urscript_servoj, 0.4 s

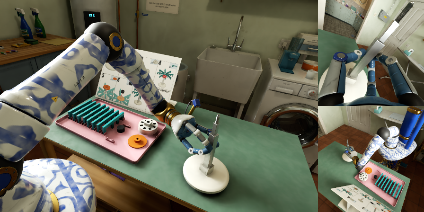R joints -24 60 -17 92 -65 88 -123, 523 -153 143, -10 -100 0, -100 10 2, 11, tips 0 -23 146, 1 7 145, -8 7 142. Torso joints 521. Camera 128 -316 514, 61 60 -53, 73 -68 8
servoj([-0.4103, 1.0432, -0.2967, 1.6110, -1.1371, 1.5320, -2.1470])
rq_move(236)
set_thumb([0.000, -0.023, 0.146])
set_index([0.001, 0.007, 0.145])
set_middle([-0.008, 0.007, 0.142])
set_torso([0.521])

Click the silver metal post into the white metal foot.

servoj([-0.4125, 1.0374, -0.2981, 1.6161, -1.1382, 1.5340, -2.1392])
rq_move(218)
set_thumb([0.000, 0.006, 0.130])
set_index([-0.026, -0.015, 0.115])
set_middle([0.016, -0.009, 0.121])
